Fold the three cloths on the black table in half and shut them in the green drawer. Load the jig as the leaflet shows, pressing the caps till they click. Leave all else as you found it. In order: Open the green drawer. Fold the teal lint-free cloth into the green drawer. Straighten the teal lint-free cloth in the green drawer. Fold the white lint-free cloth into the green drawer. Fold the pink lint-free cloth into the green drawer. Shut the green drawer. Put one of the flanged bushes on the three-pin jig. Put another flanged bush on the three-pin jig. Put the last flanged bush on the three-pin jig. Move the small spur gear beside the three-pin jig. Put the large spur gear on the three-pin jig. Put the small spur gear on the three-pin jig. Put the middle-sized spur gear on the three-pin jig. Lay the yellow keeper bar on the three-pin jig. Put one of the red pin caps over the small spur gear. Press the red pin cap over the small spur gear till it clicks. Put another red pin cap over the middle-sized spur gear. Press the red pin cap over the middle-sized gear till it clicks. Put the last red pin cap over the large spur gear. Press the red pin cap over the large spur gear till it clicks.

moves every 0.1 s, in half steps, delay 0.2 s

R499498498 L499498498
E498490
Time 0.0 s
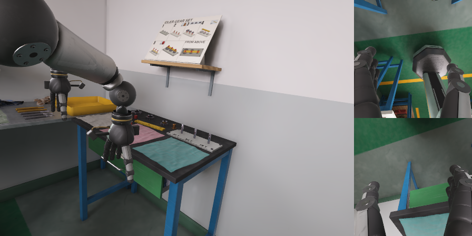C515 R465579382500600500437500578126t500425645i523574647m500574647r477574647e450491308 L383557439500600500563500422126t500576645i523426647m500426647r477426647e309479423

E495465
E490433
E486407
E485400
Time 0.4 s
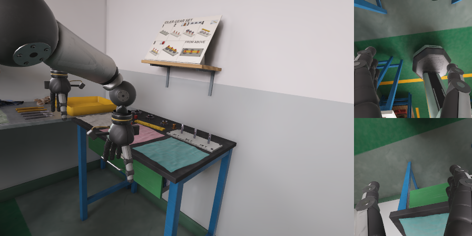C515 R465579382500600500437500578126t500425645i523574647m500574647r477574647e450491308 L383557440500600500563500422126t500576645i523426647m500426647r477426647e309479423

E487414
E492445
hold
hold
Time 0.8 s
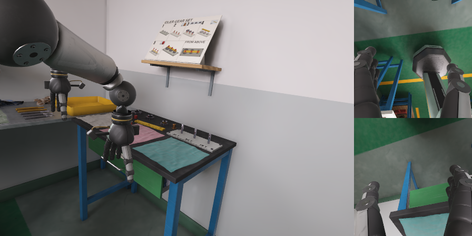C515 R465579382500600500437500578126t500425645i523574647m500574647r477574647e450491308 L383557440500600500563500422126t500576645i523426647m500426647r477426647e309479423

hold
hold
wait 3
R500494497 L500492497
R500484497e501486502 L500482497e506484501
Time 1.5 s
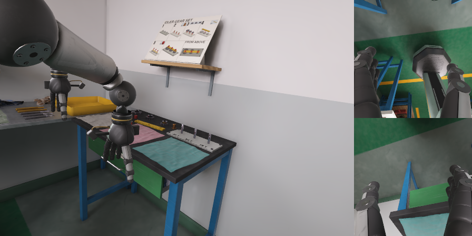C515 R465579382500600500437500578126t500425645i523574647m500574647r477574647e450491308 L383557440500600500563500422126t500576645i523426647m500426647r477426647e309479423

R499472496e501474502 L499472496e504472502
R498462497e501466502 L499462496e504464502
R499454498e498462504 L499454498e506460498
R500448497e495458504 L499448498e506456495
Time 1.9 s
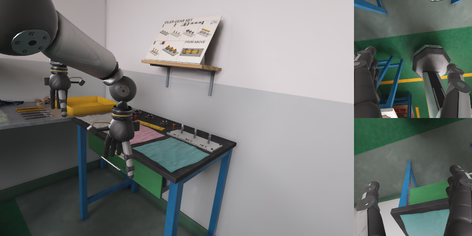C515 R465574382500600500437500578126t500425645i523574647m500574647r477574647e450488308 L383552439500600500563500422126t500576645i523426647m500426647r477426647e309475423

R500454497e498460504 L500454497e506458498
R499460498e501464504 L499460496e506460501
R499460498e501462504 L500460497e504460502
R499460496e500462503 L499458498e504460502
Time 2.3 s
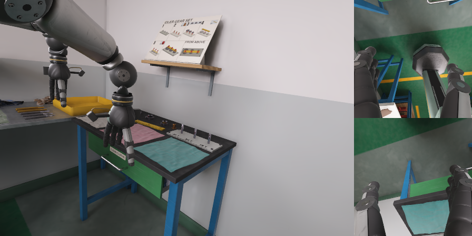C515 R465564382500600500437500578126t500425645i523574647m500574647r477574647e449478308 L383542439500600500563500422126t500576645i523426647m500426647r477426647e309466422

R499458496e500462503 L499456498e506460501
R500460497e501464504 L499458496e506460501
R499458498e501462504 L499458496e506460501
R499458498e500462503 L499458498e506460501
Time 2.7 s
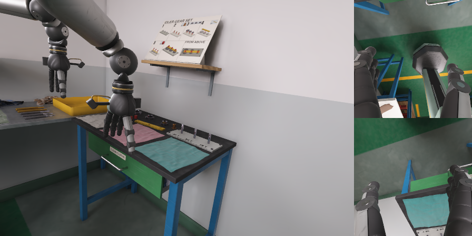C515 R465555382500600500437500578126t500425645i523574647m500574647r477574647e449469308 L383533440500600500563500422126t500576645i523426647m500426647r477426647e309457422

R500456497e500462503 L499458498e506460501
R500456497e500460503 L499456496e506458501
R498460497e501462504 L499458496e506460501
R498460497e500462503 L500458497e506460501
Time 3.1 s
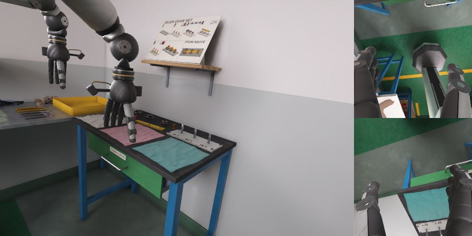C515 R465547382500600500437500578126t500425645i523574647m500574647r477574647e449460308 L383525440500600500563500422126t500576645i523426647m500426647r477426647e309448422

R500458497e500462503 L499458498e506460501
R500456497e500460503 L500458497e506458501
R499460496e501462504 L499460496e506460501
R499462496e501464504 L499460496e505460504
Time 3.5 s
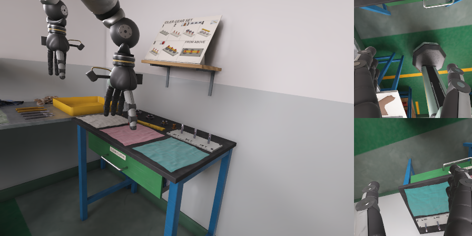C515 R465537382500600500437500578126t500425645i523574647m500574647r477574647e449451308 L383515440500600500563500422126t500576645i523426647m500426647r477426647e309439422

R499468498e504466505 L499466498e505464506
R499478498e504476505 L499478498e505474506
R499490498 L500490497
R500496497
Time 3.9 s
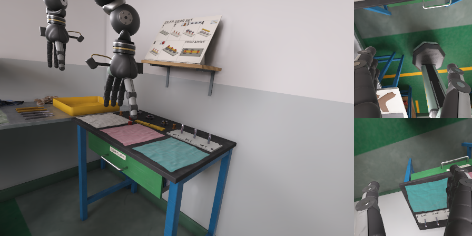C515 R465529382500600500437500578126t500425645i523574647m500574647r477574647e449443308 L383507440500600500563500422126t500576645i523426647m500426647r477426647e309430423

hold
hold
hold
L498496497
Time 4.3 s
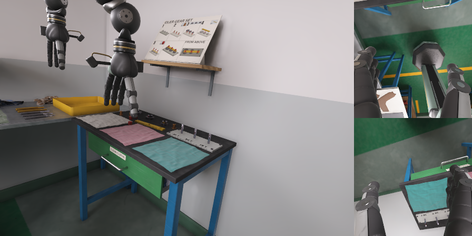C515 R465529382500600500437500578126t500425645i523574647m500574647r477574647e450441308 L384507439500600500563500422126t500576645i523426647m500426647r477426647e309429423

hold
L497496500502498499500
L494494502500496497500
L489492505500492497500
R498498497 L486490508500490497500e488498497
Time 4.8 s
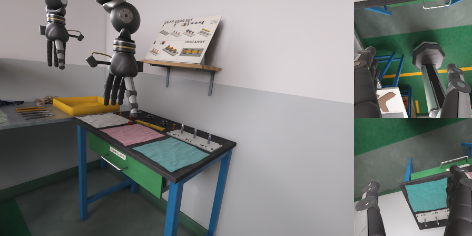C515 R465529382500600500437500578126t500425645i523574647m500574647r477574647e450441308 L383507440500600500563500422126t500576645i523426647m500426647r477426647e308429423

L481488509501488494500e481496494
L478486511501484494500e472498496
L475484513500480493500e469502495
L473484514501480492500e464504494
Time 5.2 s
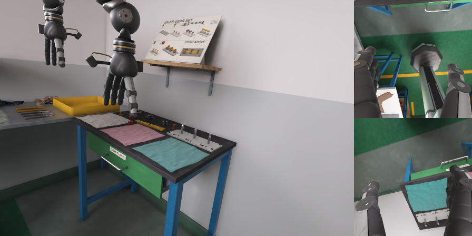C515 R465529382500600500437500578126t500425645i523574647m500574647r477574647e450441308 L381505442503600501568498427126t500576645i523426647m500426647r477426647e304429422

L472484516500478490500e461506494
L469484515499476488500e456508495
L466486515499474488500e454512494
L465488516496472488500e451516494
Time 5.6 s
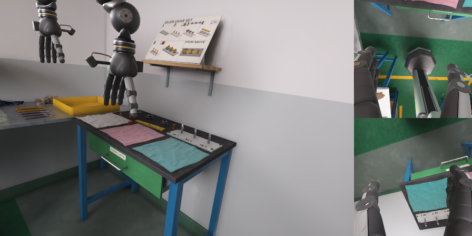C515 R465529382500600500437500578126t500425645i523574647m500574647r477574647e450441308 L375502446510599502579493439126t500576645i523426647m500426647r477426647e295430421

L463492517495472486500e449522495
L462496515495470486500e446526494
L460502517494468485500e446530497
L462508515491466484500e444536498
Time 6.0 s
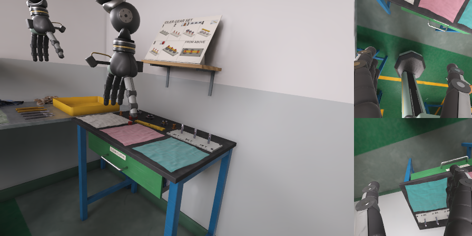C515 R465529382500600500437500578126t500425645i523574647m500574647r477574647e450441308 L367500450519598502589483457126t500576645i523426647m500426647r477426647e283434419

L465516516489464485500e448544500
L466524515488464487500e452550503
L471532514487466485500e455556506
L477540512485466486500e457560509
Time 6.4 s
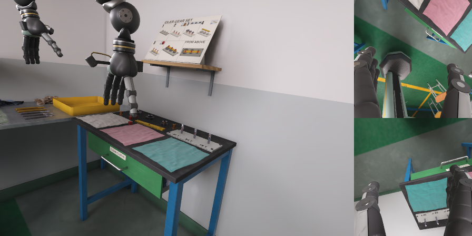C515 R465529382500600500437500578126t500425645i523574647m500574647r477574647e450441308 L359502455531595502594470482126t500576645i523426647m500426647r477426647e269443419

L483548507483466487500e465564513
L494552502483468487500e473570517
L506556495482470489500e483572520
L518556487480474490500e492570523
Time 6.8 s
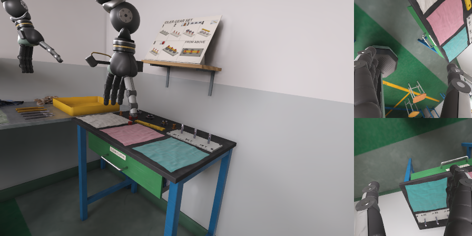C515 R465529382500600500437500578126t500425645i523574647m500574647r477574647e450441308 L354509458540592501592460508126t500576645i523426647m500426647r477426647e259457421

L530556480479476491500e500570527
L538552475480478493500e510568530
L549548469481482494500e519570536
L559542462482486493500e530568538
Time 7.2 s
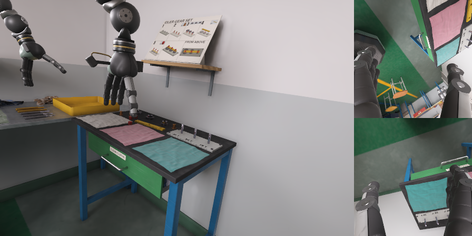C515 R465529382500600500437500578126t500425645i523574647m500574647r477574647e450441308 L358523457549587496582456537126t500576645i523426647m500426647r477426647e257472425

L564540456482488496500e537560540
L568532451483490497500
L570528444486492498500e553546538
Re501502504 L571522441488494501500e560534538
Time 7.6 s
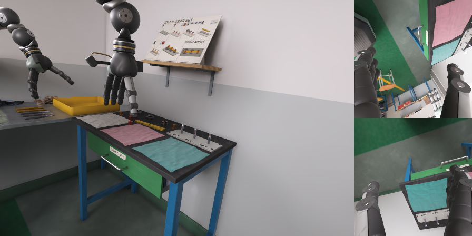C515 R465529382500600500437500578126t500425645i523574647m500574647r477574647e450441308 L370534449554584490574459553126t500576645i523426647m500426647r477426647e262486433

Re501504504 L570518437490494503500e567520538
L575512430491496504500e578512540
L568512431493498508500e581502537
L556510437494498509500e577490531
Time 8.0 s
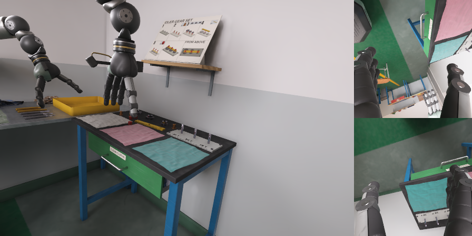C515 R465529382500600500437500578126t500425645i523574647m500574647r477574647e450441308 L385539437555582484571464561126t500576645i523426647m500426647r477426647e274493440

Re499504506 L548506440499496508500e578480525
L539506445503496510500e576472519
L533506451504496512500e579466514
L529504459507496512500e574456510
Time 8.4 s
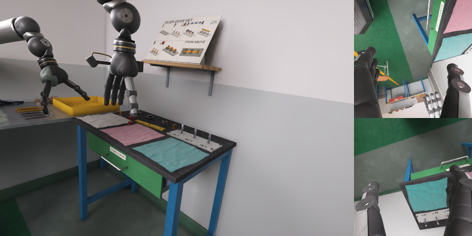C515 R465529382500600500437500578126t500425645i523574647m500574647r477574647e450441308 L398542425551584481571471564126t500576645i523426647m500426647r477426647e291491447

L522506466509494513500e569454507
L514506475513492511500e563452498
L509504481514492509500e557444493
L506502491515492511500e553444491
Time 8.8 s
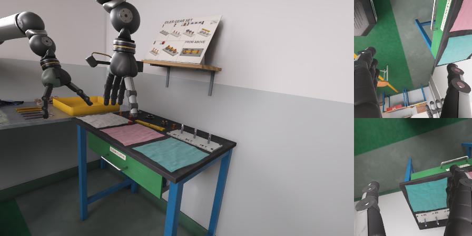C515 R465529382500600500437500578126t500425645i523574647m500574647r477574647e450441308 L405544415542590487571475565126t500576645i523426647m500426647r477426647e307482450

L503500498517490510500e549442486
L501500504518490507500e541444482
L497498510518490507500e536446481
L495496514516488505500e532448479
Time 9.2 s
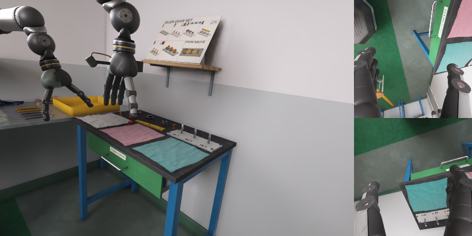C515 R465529382500600500437500578126t500425645i523574647m500574647r477574647e450442308 L407545413536593501569473567126t500576645i523426647m500426647r477426647e318470448

L496494518518488504500e529452479
L494492519517490503500e525458480
L494490519514490502500e520462480
L494490519514490502500e519466481
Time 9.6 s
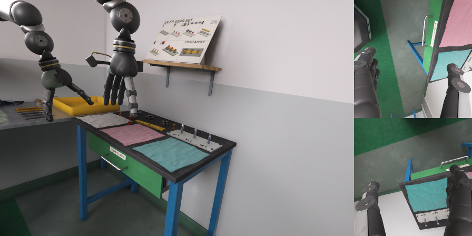C515 R465529382500600500437500578126t500425645i523574647m500574647r477574647e450442308 L406545417531594515564467569126t500576645i523426647m500426647r477426647e325458443

L493490518512492503500e516472481
L493490515511494502500e513476483
L495492511509494499500e511480487
L496494508507494500500e509484491
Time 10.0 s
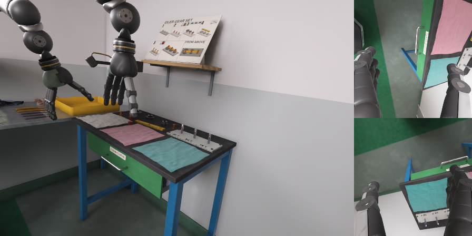C515 R465529382500600500437500578126t500425645i523574647m500574647r477574647e450442308 L405543421528592527560462570126t500576645i523426647m500426647r477426647e328451439

L496494505e507492492
hold
L499498498
hold
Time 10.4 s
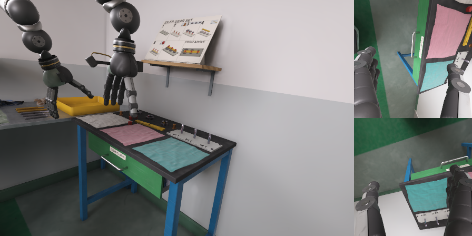C515 R465529382500600500437500578126t500425645i523574647m500574647r477574647e450442308 L404542424527591532558458570126t500576645i523426647m500426647r477426647e329447437

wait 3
L498496497
hold
L499498496
hold
hold
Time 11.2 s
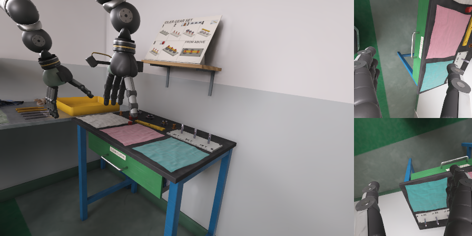C515 R465529382500600500437500578126t500425645i523574647m500574647r477574647e450442308 L404542424527591532558458570126t500576645i523426647m500426647r477426647e329447437

hold
E499512
E499539
E497570
E497590
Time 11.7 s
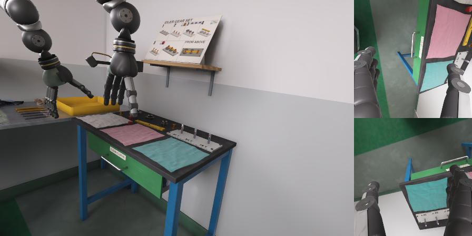C515 R465529382500600500437500578126t500425645i523574647m500574647r477574647e450442308 L404542424527591532558458570126t500576645i523426647m500426647r477426647e329447437

E497590
E498567
hold
hold
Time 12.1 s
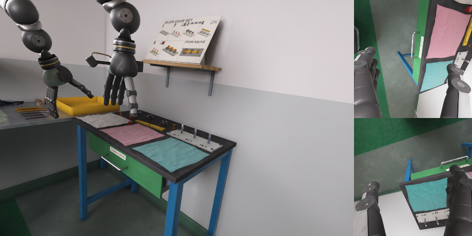C515 R465529382500600500437500578126t500425645i523574647m500574647r477574647e450442308 L404542424527591532558458570126t500576645i523426647m500426647r477426647e329447437

hold
hold
hold
hold
